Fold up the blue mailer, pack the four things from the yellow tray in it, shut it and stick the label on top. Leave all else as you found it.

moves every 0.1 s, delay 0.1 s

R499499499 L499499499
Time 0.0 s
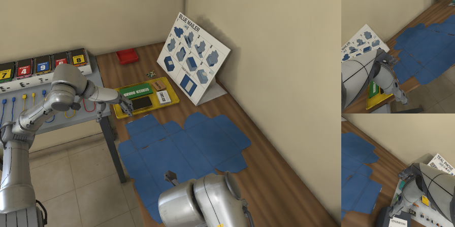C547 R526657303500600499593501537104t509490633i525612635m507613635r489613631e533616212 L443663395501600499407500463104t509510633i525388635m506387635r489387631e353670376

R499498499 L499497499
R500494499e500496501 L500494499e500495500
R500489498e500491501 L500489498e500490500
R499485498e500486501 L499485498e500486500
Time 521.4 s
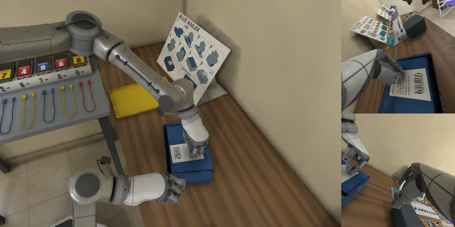C547 R498653315549587505587451509014t516529623i518573623m507547580r489543571e451660232 L515675363498600499441500581000t519447631i528443636m505459628r489453560e430585412

L486491510t502476486i493520491
L482497513t502476486
L482505513t502475485i493521490
L488510508t502475485i495523489
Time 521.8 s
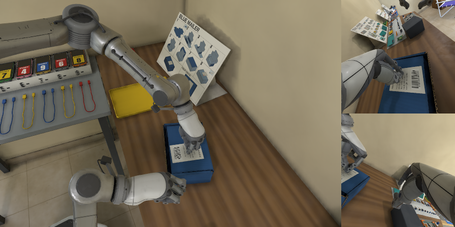C547 R498652315549587505587451509014t516529623i518573623m507547580r489543571e451660232 L510673367499600499441500581000t519446631i525440637m505459628r489453560e425583418

L495511504t502476485
L498507499t502476485i493521490
Lt502476486
L498501500t502476486i493520491e502499498
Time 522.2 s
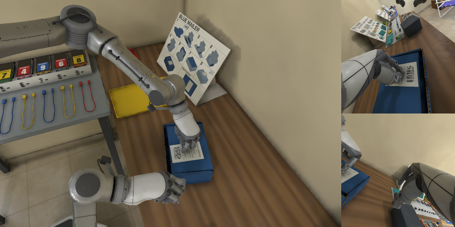C547 R498652315549587505586451509014t516529623i518573623m507547580r489543571e451660232 L508675369499600499441500581000t519446631i527443636m505459627r489453560e424585418

L499496500t502475486e502495499
L494493493t502475486i495523490e501490501
L486491485t502476486e498485504
L481496481t502478487i494523490e500486502
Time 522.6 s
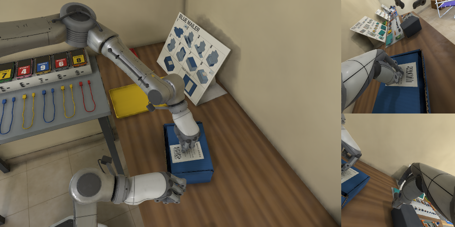C547 R498653315549587505587451509014t516529623i518573623m507547580r489543571e451660232 L506674367498600499441500581000t520445630i526440637m505459627r489453560e424580419

L480503481t502479488i495523490m500500499
L487509487t502479488
L495512495t502477486m500501499
L498508499t502476486i492521490m500502499
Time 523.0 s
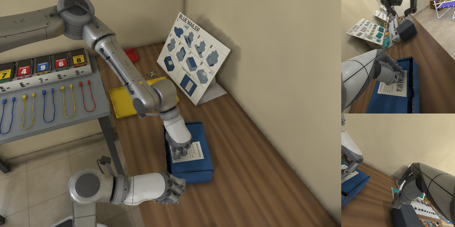C547 R498652315549587505587451509014t516529623i518573623m507547580r489543571e451660232 L500675361499600499441500581000t520445630i528443636m505459627r489453560e424578419

L498506501t502476486
L499501501t502476486
L499496503t502476486
L498492512t502477486
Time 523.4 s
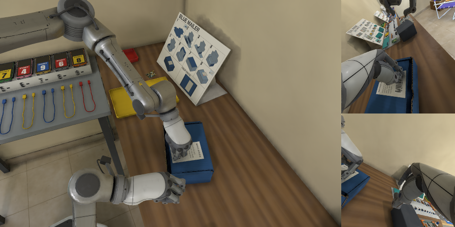C547 R498653315549587505587451509014t516529623i518573623m507547580r489543571e451660232 L500675361498600499441500581000t520445630i528442636m505460627r489453560e424578419

L496490523t502477486
L494496529t502477486e485505513
L494505530t502477486e487511510
L496510520t502477486e494514504
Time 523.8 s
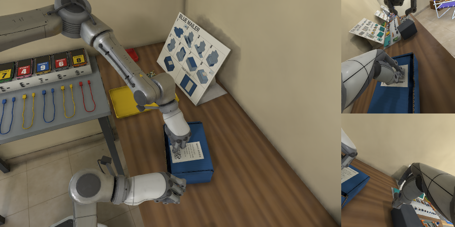C547 R498652315549587505587451509014t516529623i518573623m507547580r489543571e451661232 L499674371499600499441500581000t520444630i528442636m505460627r489453560e418579425

L499511506t502477486e499512499
L500507499t502477486e502508497
Lt502477486e502506497
L499502500t502477486
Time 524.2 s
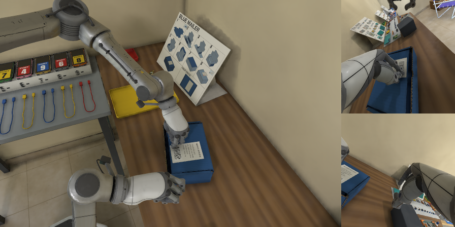C547 R498652315549587505586451509014t516529623i518573623m507547580r489543571e451660232 L499675374499600499441500581000t520445630i528443636m505460627r489453560e418581425

L501496500t502477486
L512492501t502477486
L525489502t502477486
L532495502t502477486
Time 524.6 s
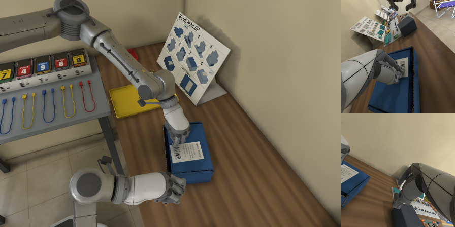C547 R498653315549587505587451509014t516529623i518573623m507547580r489543571e451660232 L502674375498600499441500581000t520444630i528442636m505460627r489453560e420582423

L531503503t502477486
L520509502t502477486e515516481
L507510501t502478486e508510489
L499507500t502477486
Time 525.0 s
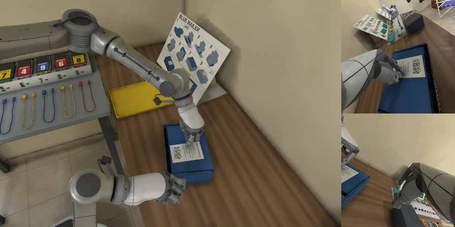C547 R498653315549587505587451509014t516529623i518573623m507547580r489543571e451660232 L513675376498600499441500581000t520444630i528442636m505460627r489453560e425587416

L497506500t502477486
L498499501t502477486
L497492501t502477486
L498490500t502478486
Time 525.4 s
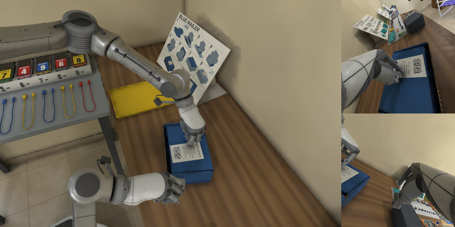C547 R498653315549587505587451509014t516529623i518573623m507547580r489543571e451660232 L513675376498600499441500581000t520444630i528442636m505460627r489453560e425587417

Lt502478486
Lt502478486
Lt502478487
L499499500t502478487
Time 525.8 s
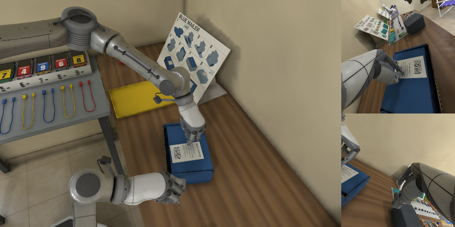C547 R498652315549587505587451509014t516529623i518573623m507547580r489543571e451660232 L513673376498600499441500581000t520444630i528442636m505460627r489453560e425585417

Lt502478487
Lt502478487
R499500501 Lt502478487
Lt502478487
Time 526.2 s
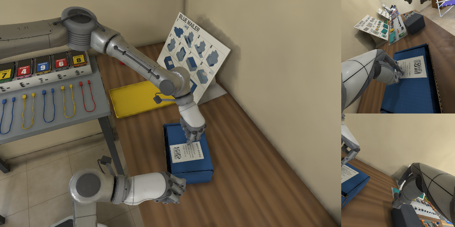C547 R498653315549587505587451509014t516529623i518573623m507547580r489543571e451660232 L513673376498600499441500581000t520444630i528442636m505460627r489453560e425585417

Lt502478486
Lt502478486
Lt502478487
Rt500496499i500503500 L497494501t501482490i493518492m500498501r500501500
Rt499493499i499506500 L493483506t497506501i498500499m501478508r500502504
Rt499490500i499509500 L490474513t493535505i500475500m502455509r500503508e490484513
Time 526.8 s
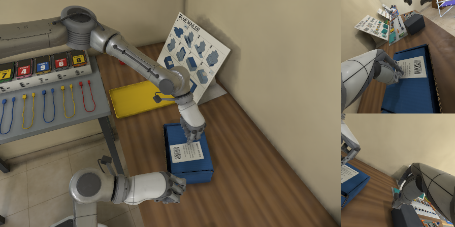C547 R498653315549587505587451509019t516526622i517576623m507547580r489543571e451660232 L512670377498600499441500581000t520445630i524438637m505455629r489454561e423583419

Rt498489504i499510504 L487471519t492547504i502470499m501453507r500500508e488482515
Rt497489507i499511507 L483473526t493542503i500474500r500501506e482484518
Rt497489510i500509509 L478477536t496523499i499483498m500483499r500501504e477490521
Rt497489508i500510508 L476481543e471491522
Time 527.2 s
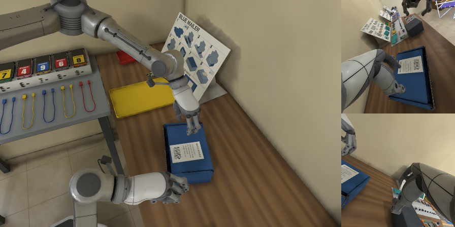C547 R498653315549587505587451509040t513512629i516590631m507547580r489543571e451661232 L506659388499600500441500581067t512492634i526409636m507408636r489456570e415575428

Rt498493505 L475482546e472494520
Rt499495501i500504502 L476481545t500501500i500498500e472494518
R499499499t500498500 L475481544e473494516
Rt500500499 L476482540e477493513
